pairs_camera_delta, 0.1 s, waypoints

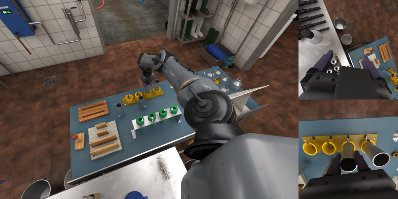R -13 -115 1076, 0 60 80, 87 -39 29, 42. L -503 311 404, -38 38 84, 20 -86 48, 94. Base. Head -83 54. Camera 935, 0 -59 -80

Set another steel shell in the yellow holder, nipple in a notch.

R: position x=+0 y=+6 z=+7 rotation rx=+0.1 ry=+0.3 rz=+0.4 grip=-15 | L: position x=+0 y=+0 z=+0 rotation rx=-0.2 ry=+0.3 rz=-0.2 | base forward=+0 left=+0 turn_left=+0.0
